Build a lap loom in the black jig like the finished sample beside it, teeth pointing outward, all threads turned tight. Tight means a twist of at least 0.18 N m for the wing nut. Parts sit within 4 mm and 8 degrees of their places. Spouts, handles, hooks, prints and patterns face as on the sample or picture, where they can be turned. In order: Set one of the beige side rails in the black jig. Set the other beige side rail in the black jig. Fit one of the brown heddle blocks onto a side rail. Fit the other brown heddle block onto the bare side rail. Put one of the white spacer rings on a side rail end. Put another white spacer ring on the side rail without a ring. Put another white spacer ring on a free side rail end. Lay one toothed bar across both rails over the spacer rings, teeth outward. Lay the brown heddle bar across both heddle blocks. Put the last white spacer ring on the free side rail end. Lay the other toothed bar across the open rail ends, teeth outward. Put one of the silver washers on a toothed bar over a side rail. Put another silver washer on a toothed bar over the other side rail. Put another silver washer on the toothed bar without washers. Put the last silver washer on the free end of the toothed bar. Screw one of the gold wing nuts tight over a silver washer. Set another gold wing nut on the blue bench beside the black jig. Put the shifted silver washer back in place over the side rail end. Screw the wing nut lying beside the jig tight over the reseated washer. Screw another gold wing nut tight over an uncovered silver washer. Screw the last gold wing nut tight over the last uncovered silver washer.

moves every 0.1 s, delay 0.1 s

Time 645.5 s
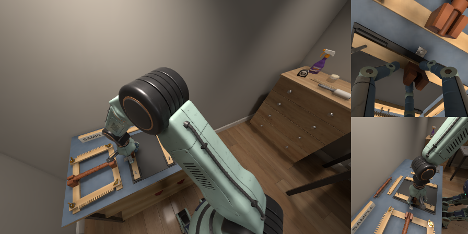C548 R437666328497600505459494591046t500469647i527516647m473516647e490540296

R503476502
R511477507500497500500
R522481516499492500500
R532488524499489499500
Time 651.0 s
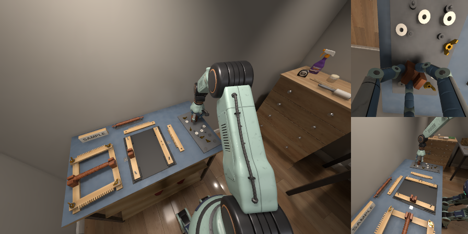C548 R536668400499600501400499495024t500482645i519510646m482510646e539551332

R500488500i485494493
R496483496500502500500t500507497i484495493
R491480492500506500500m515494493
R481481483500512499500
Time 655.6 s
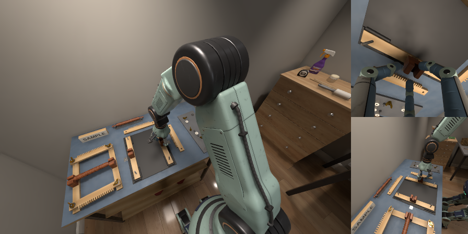C548 R481658350498600505458495590043t500471646i526515647m475515646e514529303

R524488530
R530494536499500499500
R533498538
R534500539499500499500
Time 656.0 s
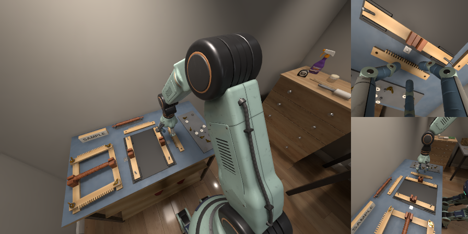C548 R492654363498600504458496590043t500471646i526515647m475515646e520528305

R534500539
R533501539
R533503540499500499500
R533505539
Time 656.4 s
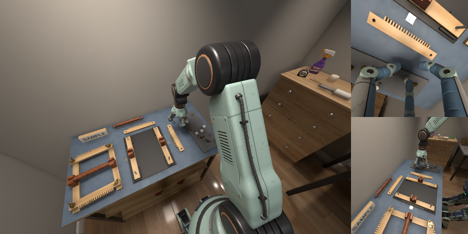C548 R506654379499600502457497590043t500471646i526515647m475515646e525533314

R531511536
R525518529
R517521521
R508519511
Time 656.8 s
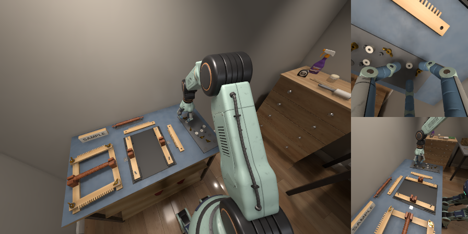C548 R519659394499600501458499591043t500471646i526515647m475515646e530543324

R503513503
R501506500500501500500
hold
R500500500500500500500
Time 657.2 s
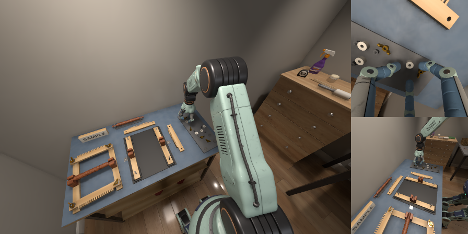C548 R520664396499600501458499591043t500471646i526515647m475515646e531547328

hold
R499502500t500504500i495497499m504498500
R500507500
R500512500m504498500
R500515500t500501500m502498499
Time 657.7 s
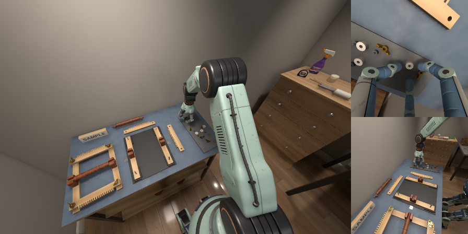C548 R520665396500600501458499591037t500474646i523513646m477514646e531548329

R500515499500500499500t500505499i494496498m506496498
R500512499t500501500i499499500m502499500
R500507500t500505499i494497498m506496498
R500503500t500501500i499500500m501500500
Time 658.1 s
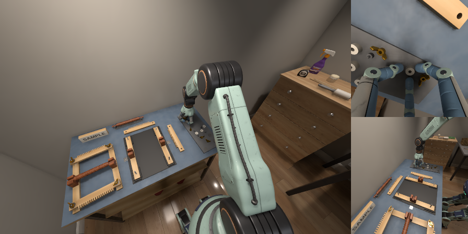C548 R520671395500600501458499591027t500478646i518510645m481511645e530551331

Rt500499501i502501501m498501501
hold
hold
Rt500504501i497498501m503498501
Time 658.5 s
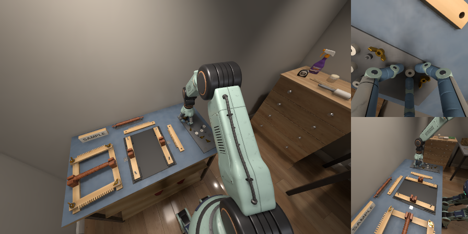C548 R520672395500600501458499591028t500478646i519511646m481511646e530551331

Rt500505500
Rt500506500i496498500m504498500
Rt500506500i495497500m505497500
Rt500505500i495497500m505497500
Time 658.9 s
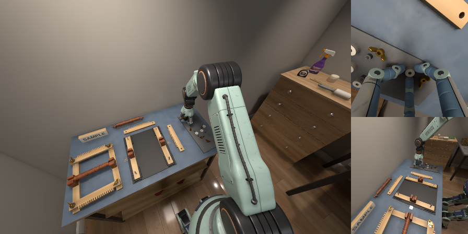C548 R520672395500600501458499591022t500482647i517509647m483510647e530551331

Rt500506500m505497500
Rt500502498i497499498m503498498
Rt500505497i493496496m507496496
Rt500507496i491495495m510494494
